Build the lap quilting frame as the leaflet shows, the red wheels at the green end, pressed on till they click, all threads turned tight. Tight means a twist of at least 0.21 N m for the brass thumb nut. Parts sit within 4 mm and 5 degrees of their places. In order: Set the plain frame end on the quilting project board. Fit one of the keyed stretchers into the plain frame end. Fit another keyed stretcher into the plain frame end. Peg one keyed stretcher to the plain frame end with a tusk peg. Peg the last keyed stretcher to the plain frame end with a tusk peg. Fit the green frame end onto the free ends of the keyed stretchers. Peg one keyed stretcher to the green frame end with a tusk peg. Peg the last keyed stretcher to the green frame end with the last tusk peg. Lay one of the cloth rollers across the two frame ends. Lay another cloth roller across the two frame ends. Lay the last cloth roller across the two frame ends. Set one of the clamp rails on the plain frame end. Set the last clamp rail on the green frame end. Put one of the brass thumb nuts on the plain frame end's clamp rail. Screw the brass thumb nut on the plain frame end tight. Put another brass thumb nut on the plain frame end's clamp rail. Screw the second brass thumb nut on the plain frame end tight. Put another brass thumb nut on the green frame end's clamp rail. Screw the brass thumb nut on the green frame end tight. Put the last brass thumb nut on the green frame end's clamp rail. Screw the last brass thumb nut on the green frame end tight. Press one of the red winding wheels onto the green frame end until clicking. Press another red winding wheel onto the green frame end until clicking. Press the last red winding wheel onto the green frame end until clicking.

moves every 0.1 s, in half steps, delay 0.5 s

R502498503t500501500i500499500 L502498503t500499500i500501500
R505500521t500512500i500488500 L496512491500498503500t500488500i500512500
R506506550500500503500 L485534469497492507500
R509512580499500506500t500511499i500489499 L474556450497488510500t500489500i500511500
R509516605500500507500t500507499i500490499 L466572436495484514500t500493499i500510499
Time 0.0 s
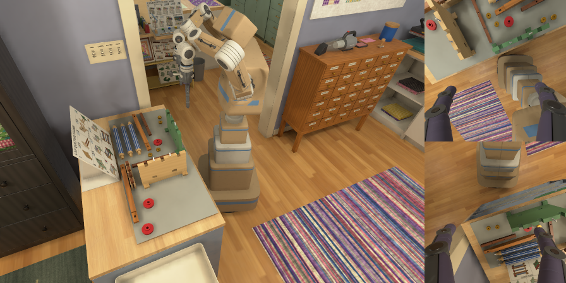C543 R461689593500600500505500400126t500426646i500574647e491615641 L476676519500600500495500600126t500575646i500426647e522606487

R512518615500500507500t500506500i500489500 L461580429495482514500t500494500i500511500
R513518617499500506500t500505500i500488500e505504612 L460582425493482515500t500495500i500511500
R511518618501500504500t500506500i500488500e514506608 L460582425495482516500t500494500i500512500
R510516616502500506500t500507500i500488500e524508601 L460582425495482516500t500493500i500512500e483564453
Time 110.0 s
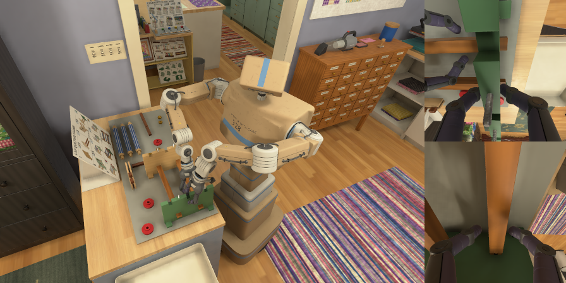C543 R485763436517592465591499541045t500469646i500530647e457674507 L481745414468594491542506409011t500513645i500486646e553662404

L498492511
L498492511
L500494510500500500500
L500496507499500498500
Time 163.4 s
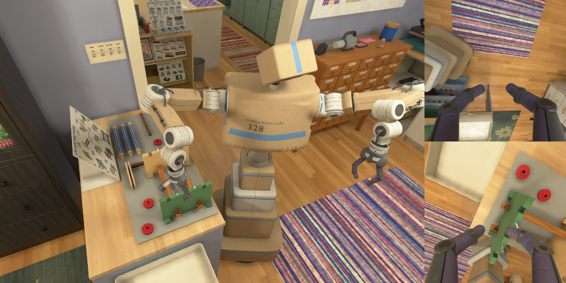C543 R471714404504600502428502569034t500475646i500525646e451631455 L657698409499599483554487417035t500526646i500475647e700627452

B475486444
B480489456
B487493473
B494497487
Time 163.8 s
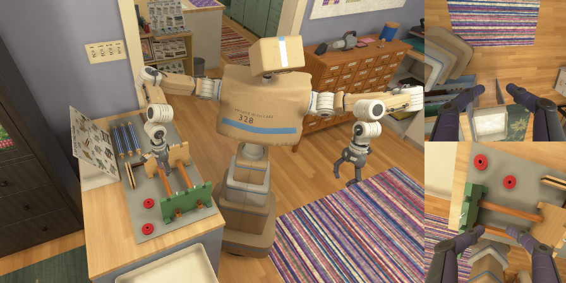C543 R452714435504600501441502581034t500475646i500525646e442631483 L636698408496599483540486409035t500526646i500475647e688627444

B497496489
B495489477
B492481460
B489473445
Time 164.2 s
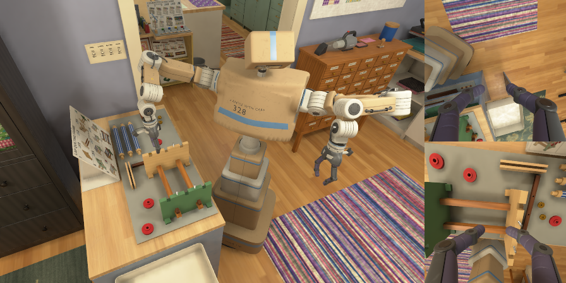C543 R439714469504600500456502590034t500475646i500525646e437631520 L615698410493599484523486404035t500526646i500475647e671627436

B488469435
B486465429
B486466429
B487468433
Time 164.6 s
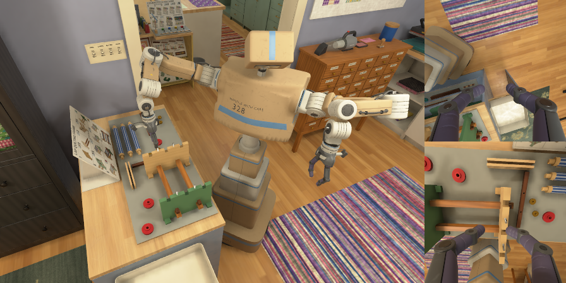C543 R436714475504600500460501591034t500475646i500525646e436631528 L610699409492599485519487403035t500526646i500475647e667627435

B489471440
B491477452
B494485469
B497493484
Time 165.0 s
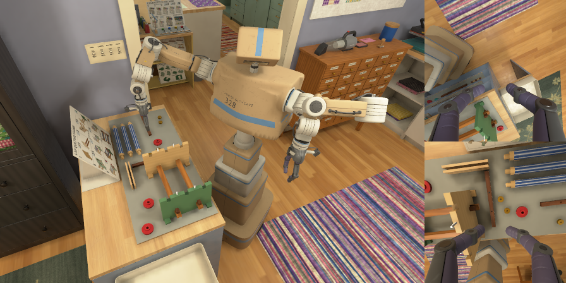C543 R421714511504600499477502597034t500475646i500525646e430632563 L580698415490599486501486401035t500526646i500475647e640625429

hold
hold
hold
hold
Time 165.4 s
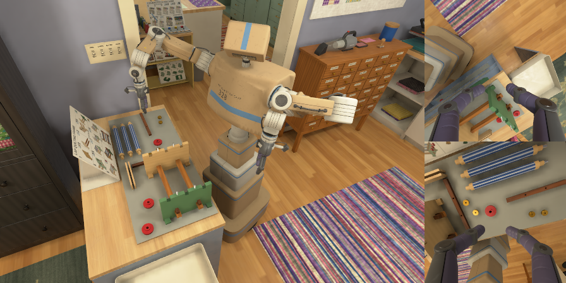C543 R412714549504600498495502600034t500475646i500525646e432632599 L551698425488599488483486402035t500526646i500475647e612626427

hold
hold
hold
R488522501496518501500t500499500
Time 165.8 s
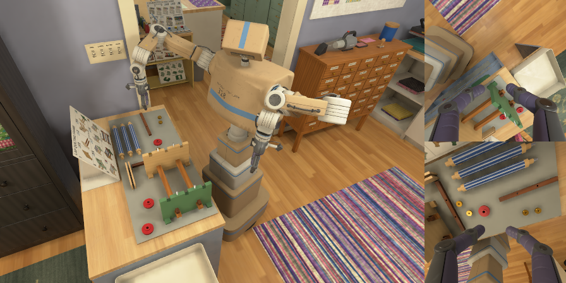C543 R413714551504600499496502600034t500475646i500525646e432632600 L550699425487599489482487403035t500526646i500475647e611626427

R474548502492536499500
R461570501489552498500
R454582501486560501500
R451588501484564499500
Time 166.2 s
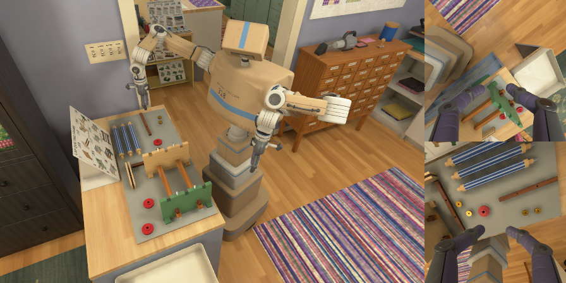C543 R412714551504600498496502600034t500475646i500525646e432632600 L549698425487599489482486403035t500526646i500475647e611626427

R453588500483564497500
R451590501482566496500
R451588501484566495500
R453582500483560493500
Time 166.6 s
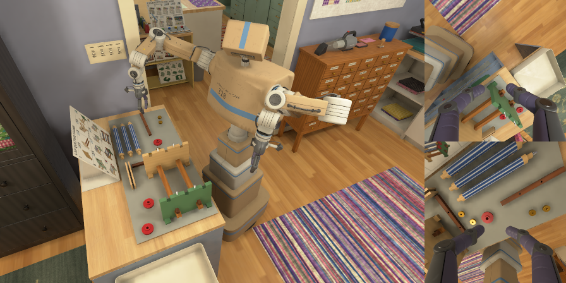C543 R406725550504600491524507597035t500474646i500525646e429642602 L550698425487599489482487403035t500526646i500475647e611626427

R459576498483556493500
R470556500486544495500
R478540501490532497500
R490520500
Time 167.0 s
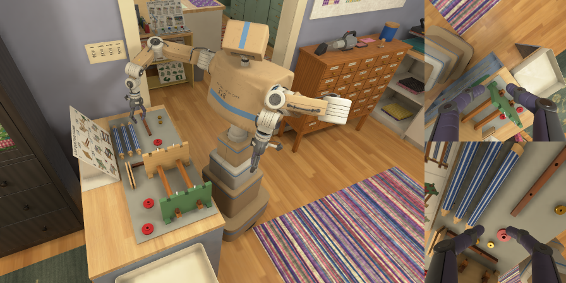C543 R396745550500598480566515574035t500474646i500525646e427655604 L549698425487599489482486403035t500526646i500475647e611626427

R499504498498504501500
hold
hold
hold
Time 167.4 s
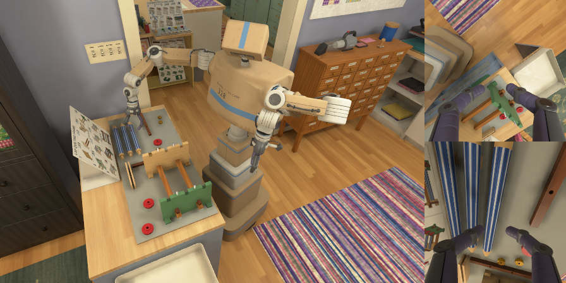C543 R387759550497596471588517544035t500474646i500525646e426665603 L549698425487599489482486403035t500526646i500475647e611626427

hold
R502496503
R504492505
hold
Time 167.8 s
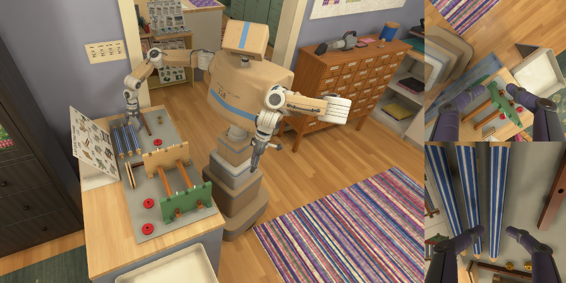C543 R386761549496595470590517540035t500474646i500525646e426665602 L549698425487599489482486403035t500526646i500475647e611626427

hold
hold
R502512496
R501526492
R502534489
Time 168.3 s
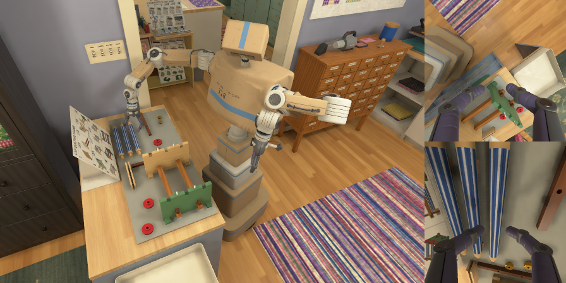C543 R386761550495595470590517540035t500474646i500525646e426665603 L549698425487599489482486403035t500526646i500475647e611626427

R500534490
R500530490
R501524492
R502512496
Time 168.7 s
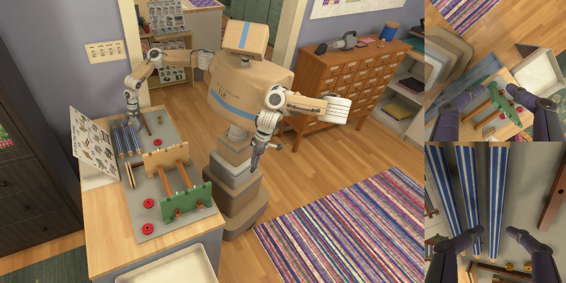C543 R387763549496595470590517540035t500474646i500525646e426666603 L549698425487599489482486403035t500526646i500475647e611626427

hold
R501498502
hold
hold
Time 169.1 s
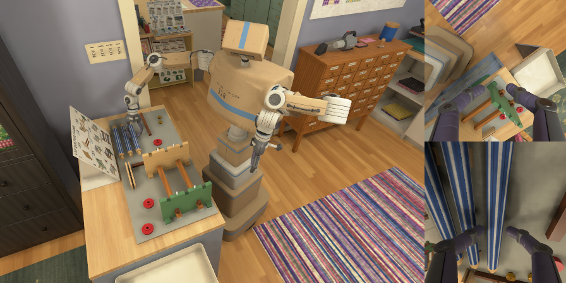C543 R386770547496595470590517540035t500474646i500525646e426671597 L549698425487599489482486403035t500526646i500475647e611626427

Rt500505500i500496500
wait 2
Rt500505500i500496500
Rt500499500i500496500
Rt500499500i500496500
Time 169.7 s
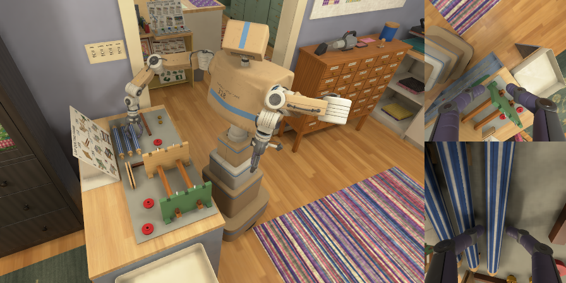C543 R386771546496595470590517540035t500474646i500525646e426672596 L550698425487599489482486403035t500526646i500475647e611626427

Rt500506498i500493498
Rt500519493i500477490
Rt500529487i500463480
Rt500530484i500459475
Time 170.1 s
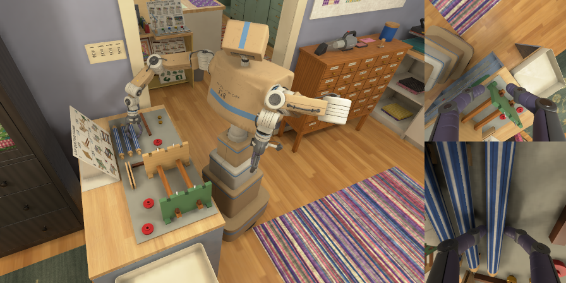C543 R386771546495595470590517540026t500479646i500521646e426672596 L549698425487599489482486403035t500526646i500475647e611626427

R503492500t500530485
R504472502
R503448500i500459475
R509424496501492502500
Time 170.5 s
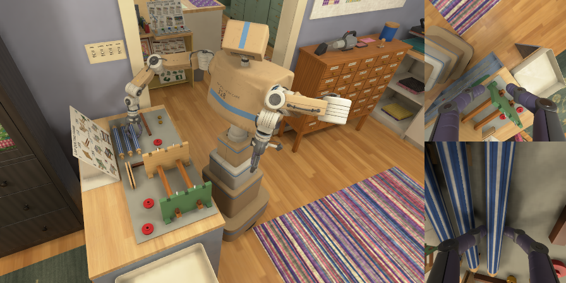C543 R386771546495595470590517540022t500480646i500519646e426672597 L549698425487599489482486403035t500526646i500475647e611626427

R517410493505480504500
R526394488509468506500
R533386484510458507500
R537384483512454506500
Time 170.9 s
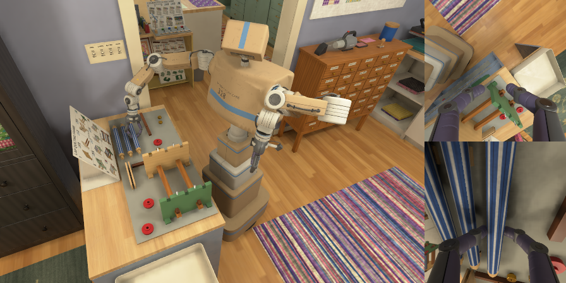C543 R386766547495595470590517540021t500482645i500519646e426669599 L549698425487599489482486403035t500526646i500475647e611626427

R537380483512452506500
R539382482513452508500
R540386481513450508500
R545408480515444507500e516434457
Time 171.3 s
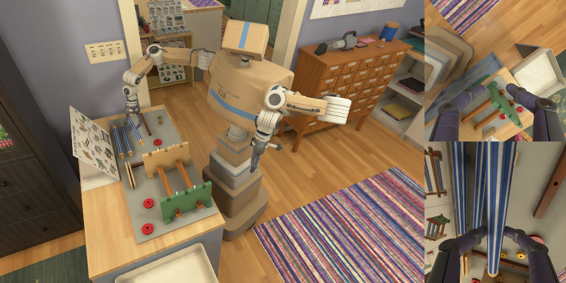C543 R391746544497596474579519559021t500482645i500519646e426657602 L549698425487599489482486403035t500526646i500475647e611626427

R548434478515438504500e515444449
R548460478515436504500e512460449
R545480480512442503500e509474454
R534494485508456501500e507484463
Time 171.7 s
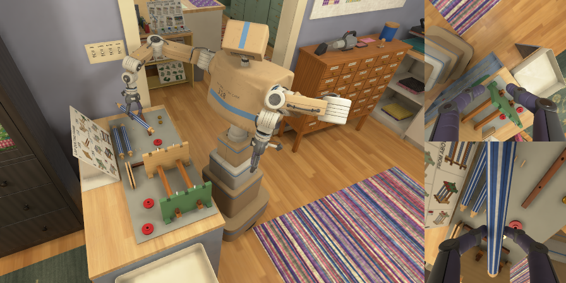C543 R398722541498598482553517583021t500482645i500519646e428643599 L549698425487599489482486403035t500526646i500475647e611626427

R525496490506470501500
R515498497504484499500
hold
hold
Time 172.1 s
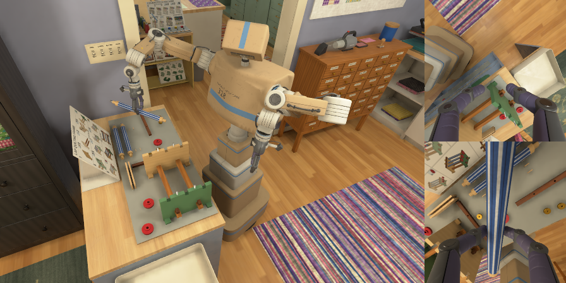C543 R407713536501600492512508599021t500482645i500519646e431633590 L550698425487599489482487403035t500526646i500475647e611625427

hold
hold
hold
hold
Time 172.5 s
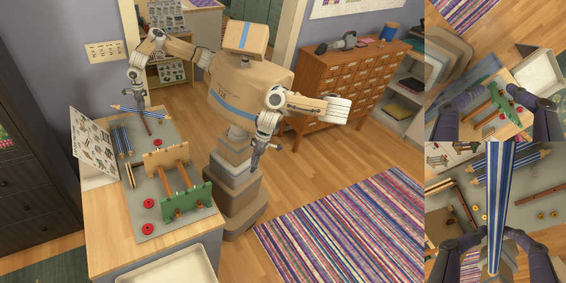C543 R411713535502600495497505600021t500482645i500519646e432632587 L550698425487599489482486403035t500526646i500475647e611626427

R501498504
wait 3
R503496500 B500500502
B499499510
B498498521
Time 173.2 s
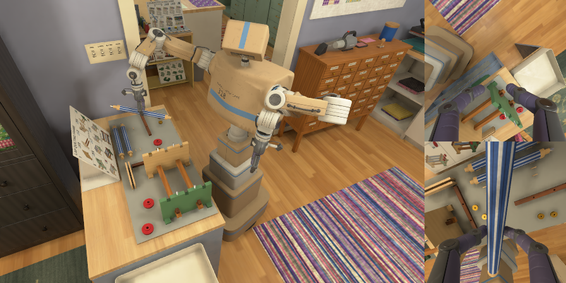C543 R411713535502600495497505600021t500482645i500519646e432632587 L550698425487599489482487403035t500526646i500475647e611626427

B497497533
B496496544
B494495554
B494494561
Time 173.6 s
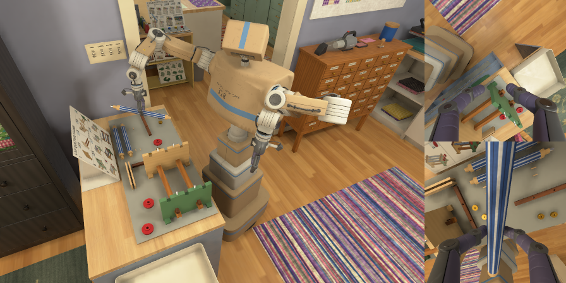C543 R411714535502600495497505600021t500482645i500519646e431632587 L550698425487599489482487403035t500526646i500475647e611626427

R502496503498500501500 B493494568
B493493575
B493493578
B493493580
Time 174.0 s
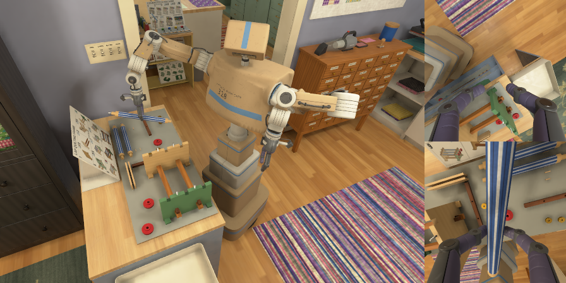C543 R412714522503600495486505599021t500482645i500519646e428632578 L563698428489599487493487401035t500526646i500475647e622626435

B492493582
B492492580
B492492578
B493493574
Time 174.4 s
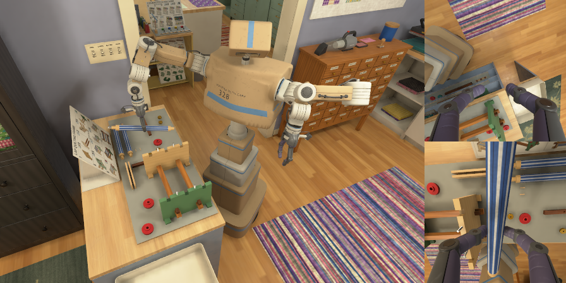C543 R422713495503600495464505593021t500482645i500519646e423632551 L590698439492599485516486402035t500526646i500475647e647626461

B494494566
B494495558
B495496551
B496496541
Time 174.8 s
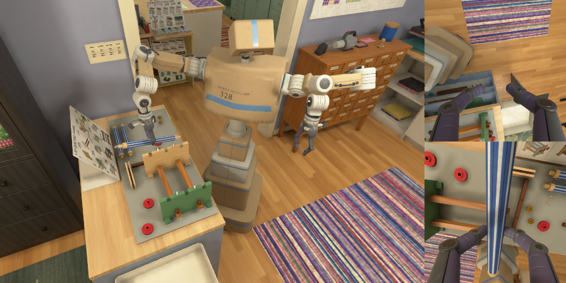C543 R437713471504600496443505582021t500482645i500519646e425632526 L613698456496599484538487409035t500526646i500475647e664626491

B497497530
B498498518
B500499507
hold
